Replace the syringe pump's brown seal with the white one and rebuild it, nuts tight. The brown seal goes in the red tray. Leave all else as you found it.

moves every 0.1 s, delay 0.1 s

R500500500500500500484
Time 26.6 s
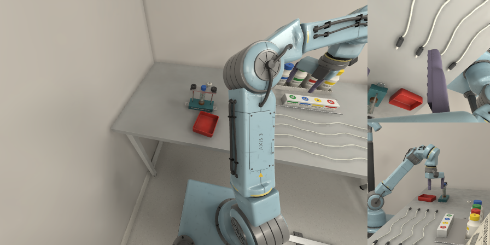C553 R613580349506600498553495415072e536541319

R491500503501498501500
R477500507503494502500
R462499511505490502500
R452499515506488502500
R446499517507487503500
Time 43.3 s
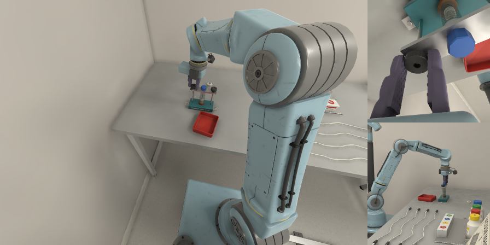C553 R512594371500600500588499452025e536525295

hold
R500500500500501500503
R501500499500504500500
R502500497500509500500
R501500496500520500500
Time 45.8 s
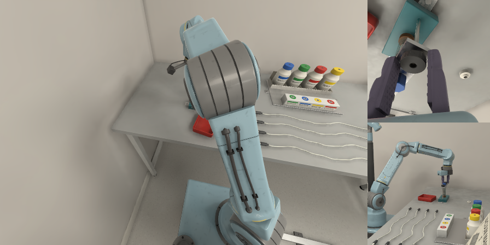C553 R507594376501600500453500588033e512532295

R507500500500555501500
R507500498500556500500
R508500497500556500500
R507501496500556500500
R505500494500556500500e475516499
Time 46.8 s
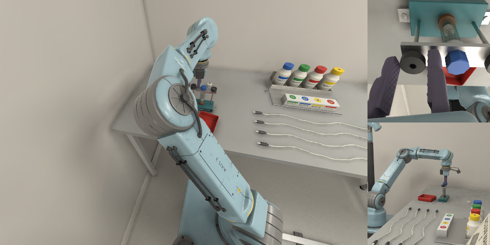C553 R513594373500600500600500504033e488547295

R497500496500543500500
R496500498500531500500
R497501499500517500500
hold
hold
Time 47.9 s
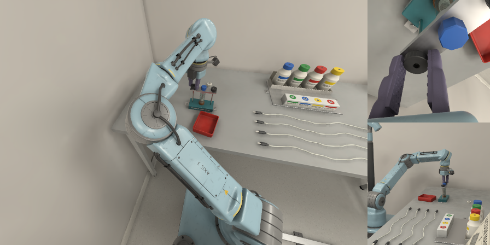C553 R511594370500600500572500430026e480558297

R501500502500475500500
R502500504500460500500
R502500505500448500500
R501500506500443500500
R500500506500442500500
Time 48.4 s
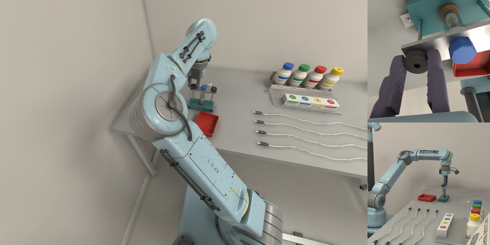C553 R512594372500600500598499481025e487549295

R499500505500443500500
R498501505500443500500
R497501504500442500500
R496501503500443500500e521488501
R496501502500442500500e519490501
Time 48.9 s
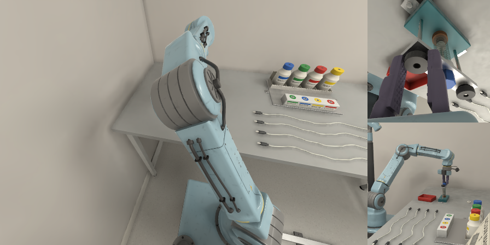C553 R510594375500600500563500578025e501537294

R495501501500442500500
R495501500500442500500
R496501499500442499500
R496501498500442500500
R497500497500443500500
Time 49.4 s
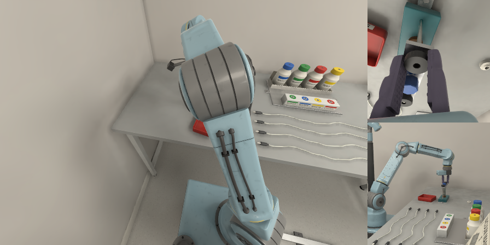C553 R507594375500600500459500591025e512532295

R498500496500442500500
R499500496500443500500e512494498
R500500496501444500500
R501500496501444500500
R502500496500445500500
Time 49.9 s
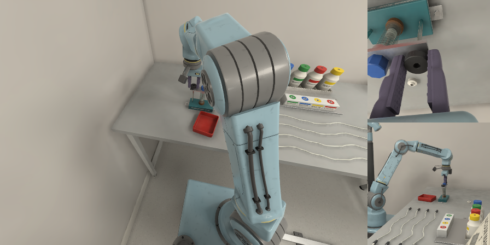C553 R506594373500600499400500508025e520528294

R503500496500445500500
R504500497500445500500
R504500498500447500500
R505500498500448500500
R505500499500447500500
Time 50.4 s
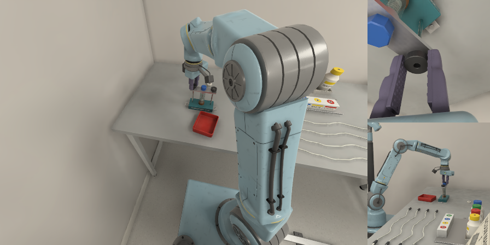C553 R507594370501600499442499418025e528526293

R505500500500448500500e507499500
R505501501500449500500
R505501502500450500500
R504501503500450500500
R504501503500451500500
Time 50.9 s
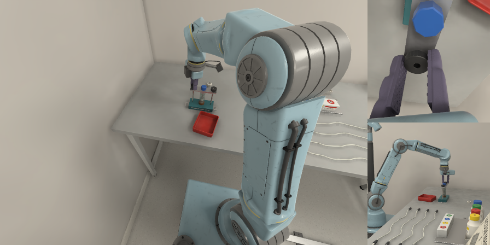C553 R510594370501600499536499407025e533525293

R503501503500457501500
R502501503499467500500
R501501502500480500500
hold
hold
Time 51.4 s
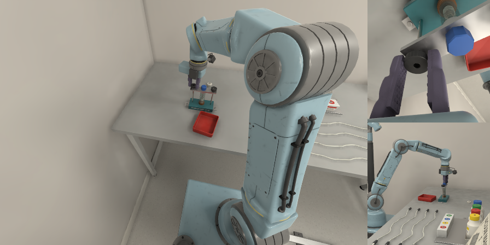C553 R512594371501600500587499451025e537525295

R500501500499500500510
R500501500499500500505
hold
hold
R499500500501501500503
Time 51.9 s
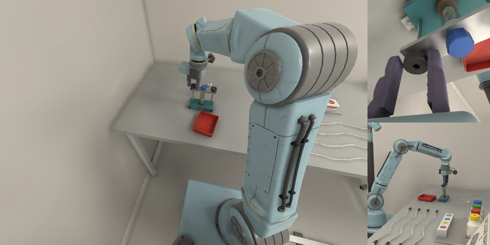C553 R512594371501600499588499452030e537525296

R500500499501504500500
R501500497500509500500
R501500496500520500500
R499500496500532500500
R496500496500542500500
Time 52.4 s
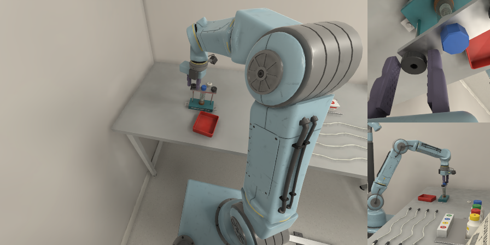C553 R512594370501600500579499438033e536525294

R494500497500548500500e489500496
R493500498500550500500e488500496
R493500499500551500500e489501497
R494500500500551500500e490501498
R493500501500551500500e489502499
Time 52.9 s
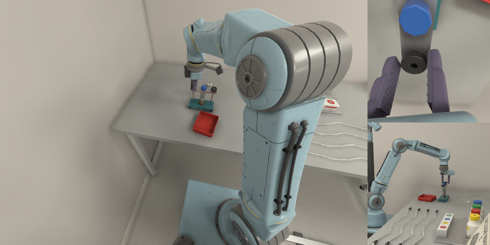C553 R509594369501600499502499400033e531525292

R493501503500551500500e488503500
R494501504500552500500
R495500505500553500500
R496500506500554500500
R497500507500555500500
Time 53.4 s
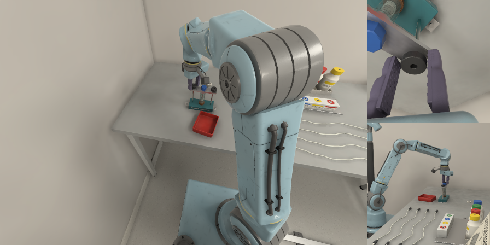C553 R506594370500600499418500443033e525526293

R499500508500556500500
R500500508500556500500e483507503
R502500507500556500500e482508503
R503500507500556500500
R506500506500555500500
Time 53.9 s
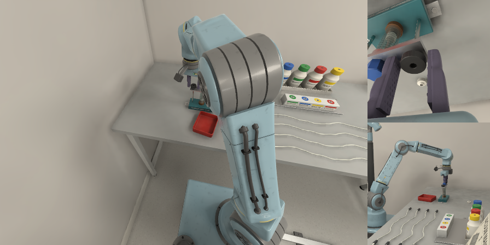C553 R505594374500600500410500543033e517530294

R506500505500555500500
R507500503500556500500
R507501502500556500500e482509501
R508500500500556500500e480509500
R507500499500555500500e481509499
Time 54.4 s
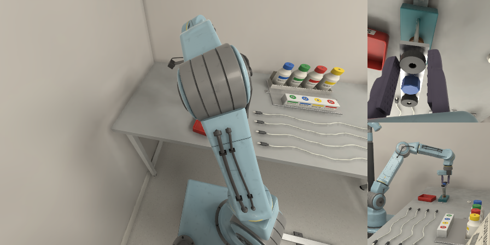C553 R509594377500600500494500600033e509534295

R508500497500556500500e481510499
R506501495500556500500e479512498
R505500494500556500500e477514498
R504500494500555500500e476516499
R503500493500555500500e475519500
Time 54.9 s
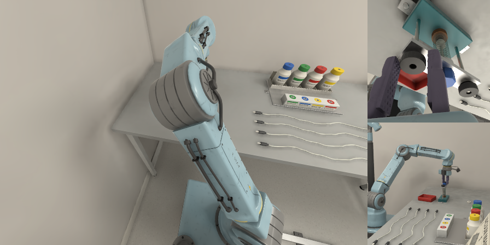C553 R512594375501600500577500563033e497540295

R501501492500556500500
R499501492500556500500
R498500493500553500500
R497500496500544500500
R496500498500533500500
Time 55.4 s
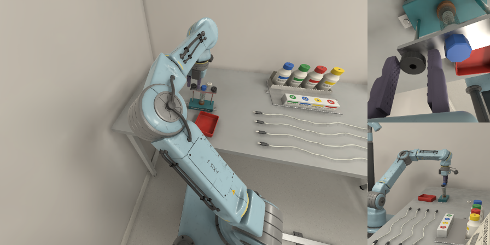C553 R512593371500600500590500456033e484552295

R497501499500516500500
hold
R500500500
hold
R500500500500500499483
R500500501
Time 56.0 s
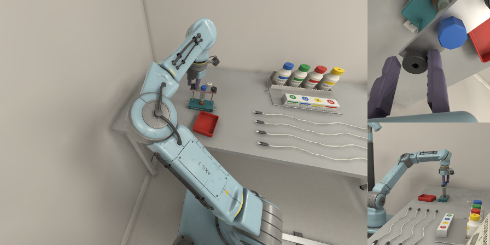C553 R511593370500600500572500431033e480557297

hold
hold
R500500501500497500500
R501500502500487500500
R502500503500474500500
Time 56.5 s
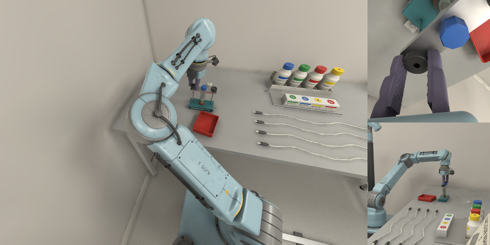C553 R511593370501600500573499432024e480557297

R503500504500459500500
R502500506500447500500
R501500507500443500500
R500500507500443500500
R499500506500442500500
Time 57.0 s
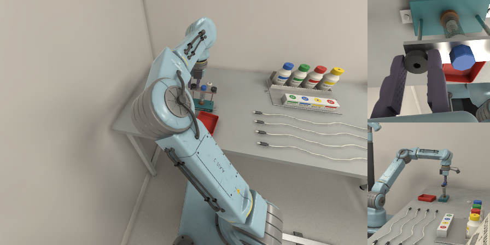C553 R512593373501600500600499505024e490545294

R498500506500443500500
R496500505500443500500
R495500504500442500500
R495500503500442500500
R495500502500443500500
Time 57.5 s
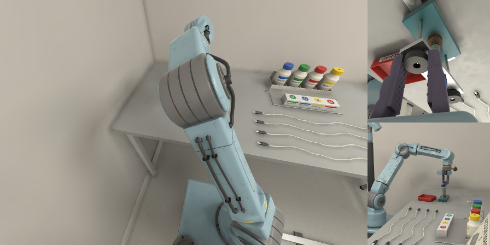C553 R510593375500600500552500586024e504535294

R495500500500443500500e516493501
R495500499500443499500e514494500
R495500498500442499500e515493500
R496500497500442500500e516493499
R497500496500443500500e515493499
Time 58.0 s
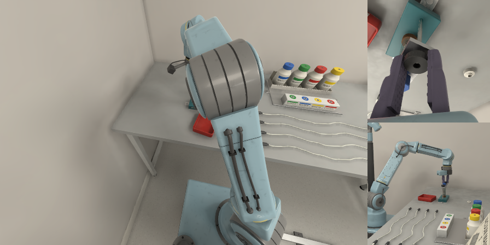C553 R507593375500600500439500579024e514531295

R498500495500443500500e514494499
R499500495500443500500
R500500495500445500500
R502500495500446500500
R503499495500445500500
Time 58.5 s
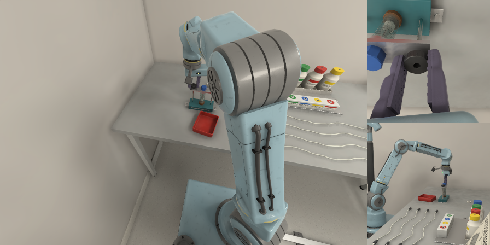C553 R506594372500600499401500484024e522528294

R504499496500446500500
R504499497500447500500
R505498498500447500500
R505498499500448500500
R506498500500448500500e507498500
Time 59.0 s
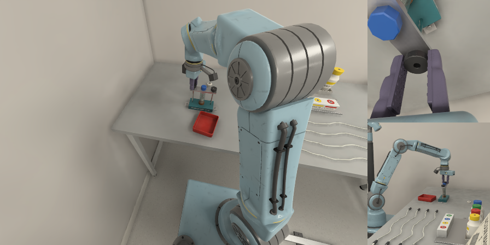C553 R508593370500600499461499408024e530525293

R506497501500449500500
R505497502500449500500
R505498502500450500500
R504500503500451500500
R504500503500459500500
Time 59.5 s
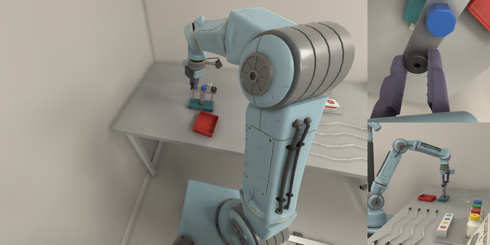C553 R511593370501600499554499416024e534525294

R503500503500468500500
R501500502500481500500
hold
R500500500
hold
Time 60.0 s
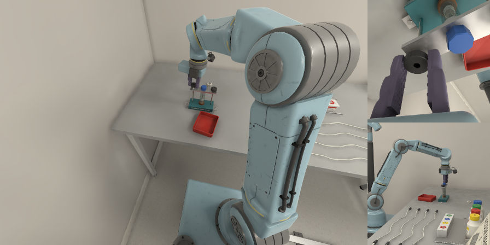C553 R512593371501600500588499452024e537525295

R500498500
R500489501500504500500
R500479503500510500500
R500482507500525500500
R500493511500540500500
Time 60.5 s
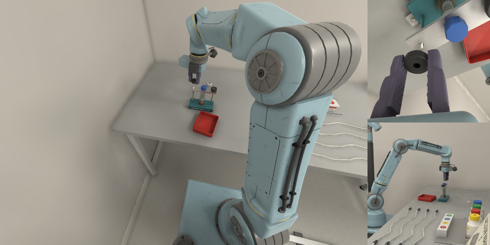C553 R512588372501600500584499446024e537525295

R500504514500548500500e488507510
R501510514500550500500e486508511
R500513514500551500500
R501513514500551500500
R500513514500552500500
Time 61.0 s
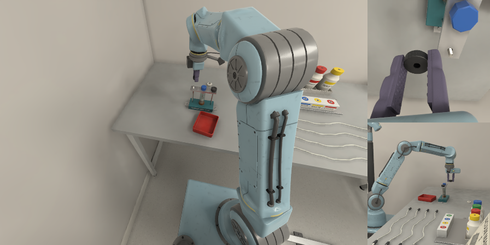C553 R512590380501600499503499400024e531529300

R500514514500551500500
R500513515500551500500
R501513515500552500500e484513511
R500514514500552500500
R500513514500551499500
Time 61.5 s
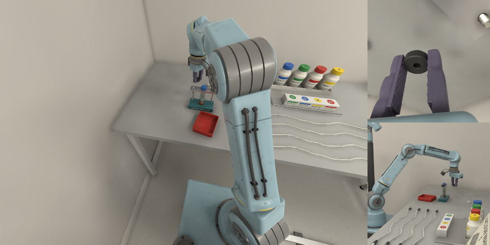C553 R512597387500600499425499434024e524535307

R501513514500551499500
R500513514500551500500
R500516514500550500500
R501519514500548500500e482519512
R500522511500539500500
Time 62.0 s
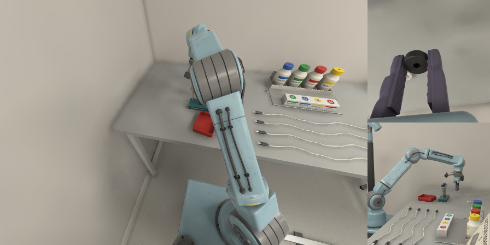C553 R512605395500600499406500533024e516543314

R500523507501527500500
R501524505501517500500
R500523503500510500500
R500522502500506500500
R500518500
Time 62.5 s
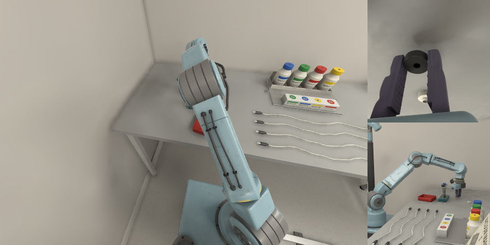C553 R512618398500600500426500567024e509550318

R500511499
hold
R500501500
hold
R500501500500500500512
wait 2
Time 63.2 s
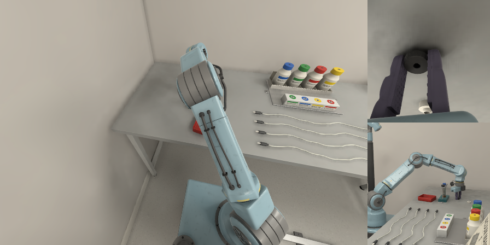C553 R512622398500600500427500568025e509552319

hold
hold
hold
R499486501
R498470502500501500500
R500456501500503500500
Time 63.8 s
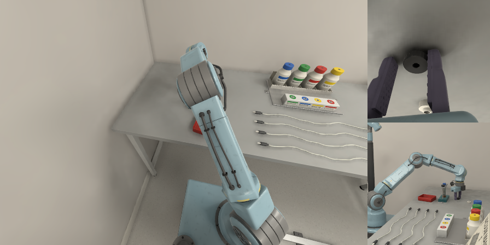C553 R512620398500600500427500568036e509551319

R501451499500505500500
R503447496500509500500
R504449493500516500497
R507457489500529500500e501492491
R510468485500541501500e495492487
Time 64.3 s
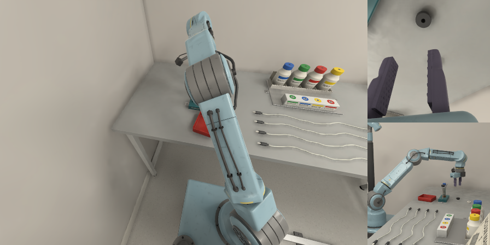C553 R513593397500600500439500579036e514545315

R511483483500547501500e490492484
R513496481500550500500
R512503481499551500500
R513503481500551500500
R513502480500551500500e480502487
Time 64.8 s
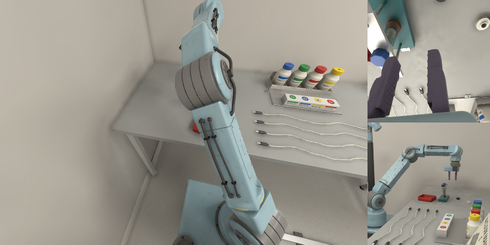C553 R519585388500600500521500598033e508542307

R512502480500550500500e478507490
R513503481500550500500e478509493
R513503481500551500500e478512495
R512502481500551500500e479514498
R513503481499550500500e480517501
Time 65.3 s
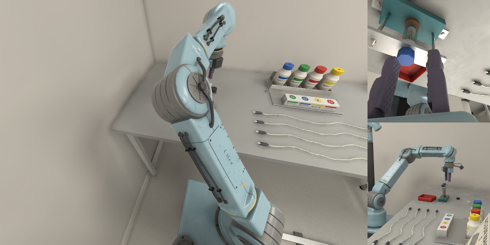C553 R526586377500600501593499538033e496545302

R513503481499550500500e480520504
R512504482500549500500
R510507483500543500500
R509510487500534500500
R505514493500520500500
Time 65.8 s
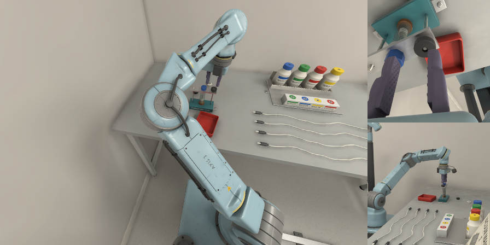C553 R532588367500600500587500450033e486556304

R502515497
R501510499
hold
hold
hold
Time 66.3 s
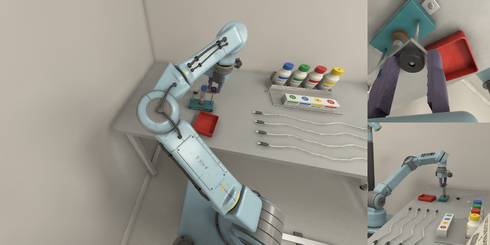C553 R534594365500600500577500436033e482562306

R499501501500500500496
R498502502500500500483
R498501502
R500501501499500499500
hold
hold
